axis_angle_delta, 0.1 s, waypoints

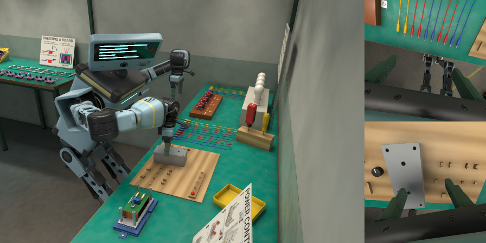R 462 -186 93, 0 -1 -100, 29 -96 1, 76. L 364 208 210, 1 1 -100, 0 -100 -1, 110. Base. Camera 828 -1160 732, -27 86 -43, 95 31 4

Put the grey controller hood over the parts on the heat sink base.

right position: 0.0 3.9 -1.3; rotation: 0.01 -0.03 -1.00 9.7; gripper: 7.9
left position: 0.0 -0.1 0.0; rotation: -0.73 0.69 0.05 0.6
base: 0.0 -0.1 0.0
